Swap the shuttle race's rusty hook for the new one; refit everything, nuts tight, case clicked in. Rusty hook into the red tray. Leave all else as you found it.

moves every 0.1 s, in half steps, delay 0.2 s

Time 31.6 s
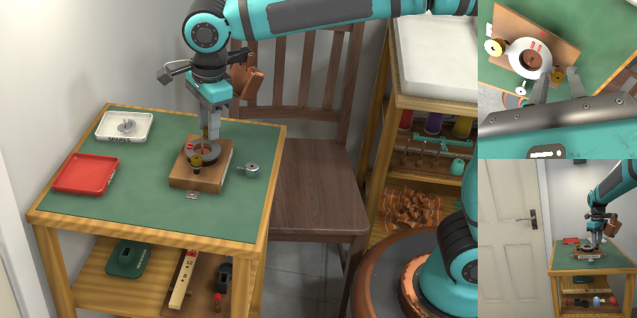C538 R487659474500600500451500587033

R500496500500480500467
R500496500500456500500
R502498501500418500500
R502498501500390500500
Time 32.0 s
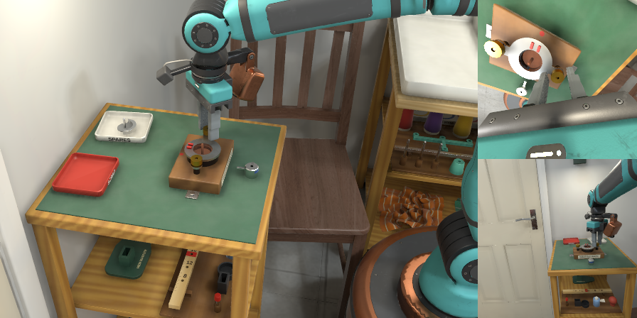C538 R486659474500600500446500584021

R503498500500372500500
R502498499500368500500
R502498499500366500500
R502498500500366500500
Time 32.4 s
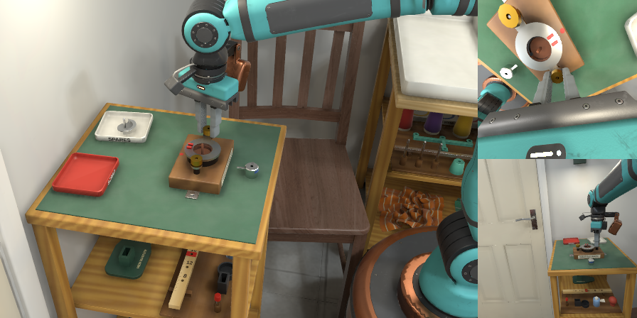C538 R487659474500600500406500534020

R502498500500366500500
R502498500500366500500
R502498501500366500500
R502498501500366500500
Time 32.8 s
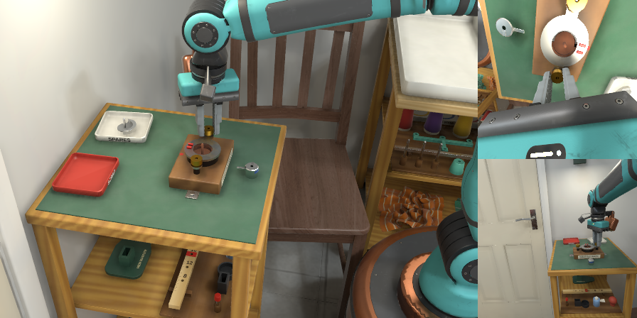C538 R487659474500600500411500454020

R500498500500366500500
R500498500500366500500
R500498500500366500500
R500498500500366500500
